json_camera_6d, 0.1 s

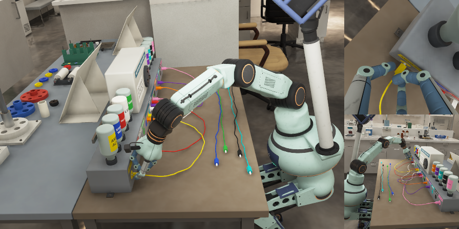R -118 193 1167, -42 78 47, -7 -55 83, 21, tips 0 -23 146, -10 -5 126, -18 11 147. Base. Camera 767, -9 -88 -47
{"arm": {"position": [-0.118, 0.193, 1.167], "rotation": [-0.906, -0.314, -0.285, -0.072, -0.547, 0.834], "gripper": 0.021, "thumb": [0.000, -0.023, 0.146], "index": [-0.010, -0.005, 0.126], "middle": [-0.018, 0.011, 0.147]}, "base": [0.000, 0.000, 0.000]}

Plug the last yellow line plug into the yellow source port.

{"arm": {"position": [-0.115, 0.192, 1.166], "rotation": [-0.905, -0.311, -0.291, -0.081, -0.546, 0.834], "gripper": 0.020, "thumb": [0.000, -0.022, 0.146], "index": [-0.010, -0.005, 0.127], "middle": [-0.017, 0.011, 0.146]}, "base": [0.000, 0.000, 0.000]}
